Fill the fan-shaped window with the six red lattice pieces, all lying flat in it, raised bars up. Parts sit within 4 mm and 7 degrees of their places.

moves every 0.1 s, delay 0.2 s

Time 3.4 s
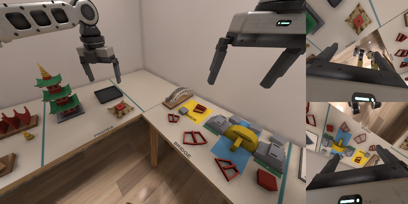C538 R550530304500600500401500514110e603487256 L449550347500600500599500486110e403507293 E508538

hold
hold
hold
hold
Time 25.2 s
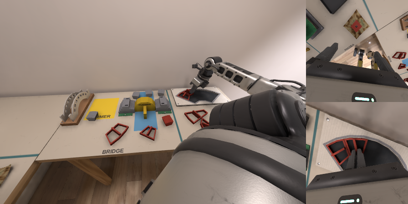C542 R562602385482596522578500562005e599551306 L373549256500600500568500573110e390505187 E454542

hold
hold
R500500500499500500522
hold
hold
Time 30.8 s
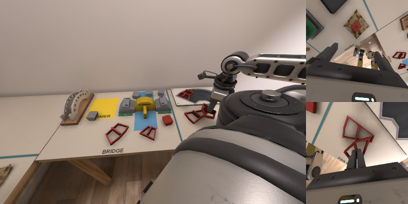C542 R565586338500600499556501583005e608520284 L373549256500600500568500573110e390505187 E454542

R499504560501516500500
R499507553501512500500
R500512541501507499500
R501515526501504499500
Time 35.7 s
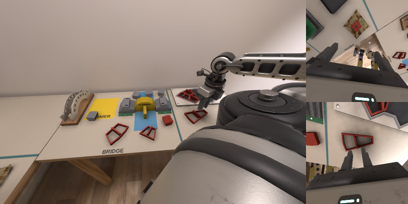C542 R559590337500600500585500553027e608520286 L373549256500600500568500573110e390505187 E454542

hold
R500500500
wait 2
R497510504
R494520508500501499500
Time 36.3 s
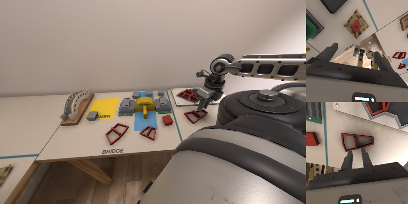C542 R559590337500600500585500553027e608520286 L373549256500600500568500573110e390505187 E454542

R494526507e497507517
R496526504500500500500
R499518502
R500509500
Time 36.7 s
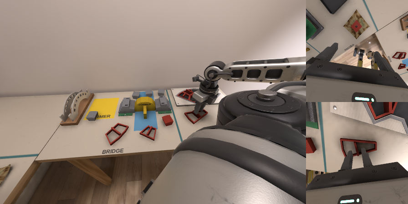C542 R557600339501600500585500553027e606521293 L373548256500600500568500573110e391505187 E454542

hold
hold
hold
R500500500500500500473
hold
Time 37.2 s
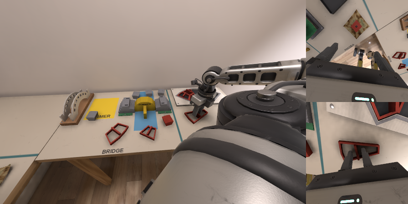C542 R557602339500600500585500553027e606521294 L373548256500600500568500573110e391505187 E454542

hold
hold
R500495500
R500486501
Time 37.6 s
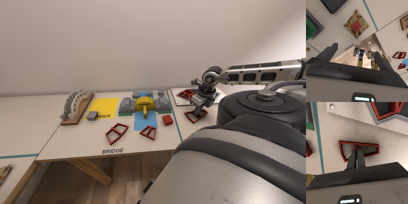C542 R557602339501600500585500553005e606521294 L373548256500600500568500573110e391505187 E454542

R502477502500502500500
R504473504500505500500
R507474507500512500500
R510476511500522500500e502501495
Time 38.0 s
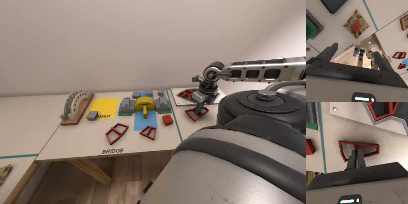C542 R557595340500600500586499551005e607520291 L373548256500600500568500573110e391505187 E454542

R513480515500532500500e501502499
R516485518500539500500e500499501
R518490520500542500500e499497503
R519494521500543500500e498499506
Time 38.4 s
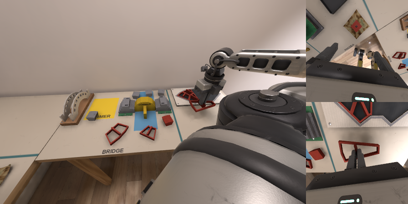C542 R562586345500600500599500515005e607521290 L373549256500600500568500573110e390505187 E454542

R520497521500543500500e498500507
R520500521500543500500e497500509
R520502521500543500500e497499509
R519503522500543500500e497500509
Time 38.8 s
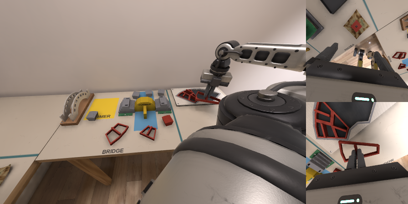C542 R571583354500600499588500452005e606520293 L373549256500600500568500573110e390505187 E454542

R520504522500543499500e496502512
R519504521500543499500
R519504521501544500500
R520504521501544500500
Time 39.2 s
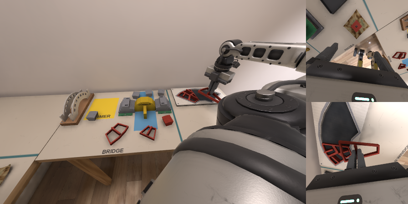C542 R579585364500600499540499408005e604520298 L373549256500600500568500573110e390505187 E454542

R520504521500541500500
R519504522500536499500e494507514
R518506520500528499500
R517511518501517500500
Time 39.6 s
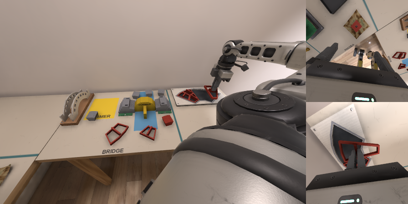C542 R588586373499600500478500402005e602522304 L373549256500600500568500573110e390505187 E454542

R512515513501509500500
R506516506
R502513502
R500508500
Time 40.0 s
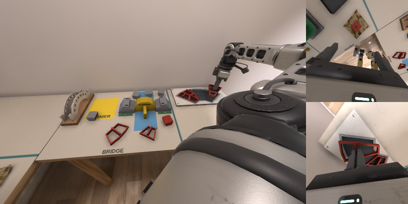C542 R594592380499600500456500410005e599524309 L373549256500600500568500573110e390505187 E454542

hold
hold
R500500500
hold
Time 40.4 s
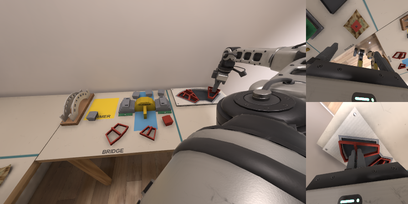C542 R594595380500600501456500410005e599524310 L373549256500600500568500573110e390505187 E454542

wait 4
R499502499
R499505498499500500500
R501506499497501503500
R501505500496500505500
R501505501497500504500
R500506500
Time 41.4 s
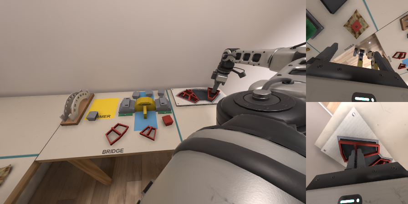C542 R594597380497600498455496411005e598525311 L373549256500600500568500573110e390505187 E454542

R500506500
R500505500
R501503500
R502501501
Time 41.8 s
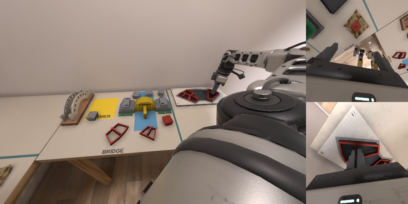C542 R594599380494600496456494411005e597526312 L373549256500600500568500573110e390505187 E454542

R502501501501500499500
R500501500
R500502499501500498500
R500503500502500497500
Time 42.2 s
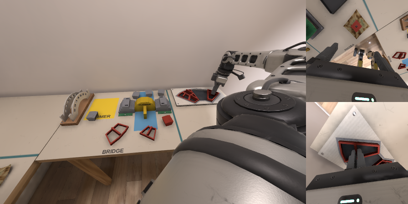C542 R595600380495600497456495411005e597526312 L373549256500600500568500573110e390505187 E454542

R500503500502500497500
R499503500502500498500
R500503499
R501503499
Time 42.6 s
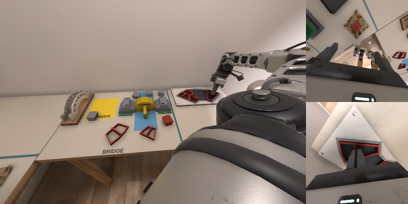C542 R594601380499600499455499411005e598525311 L373549256500600500568500573110e390505187 E454542

hold
hold
hold
R500500500500500499522
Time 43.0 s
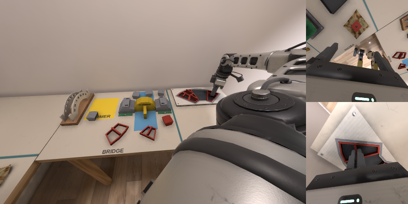C542 R595602380499600500455500410005e598525311 L373549256500600500568500573110e390505187 E454542

hold
R500500500500500500500
hold
R499495500
R498485499500499500500
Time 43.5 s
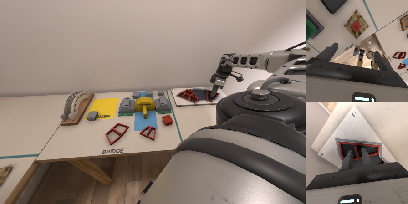C542 R595602380500600500455500410027e598525311 L373549256500600500568500573110e390505187 E454542

R491473495500495500500
R478464489500489500500e508495485
R463466482500480500500
R453476476500471500500
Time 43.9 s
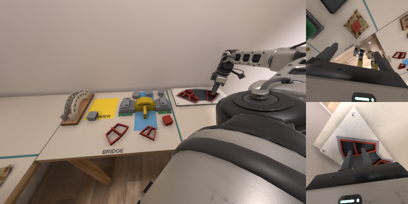C542 R592594378500600500460500408027e600523307 L373549256500600500568500573110e390505187 E454542

R447487473499465500500
R445494472499462500500
R444499472500461500500e499504503
R444500472500460501500
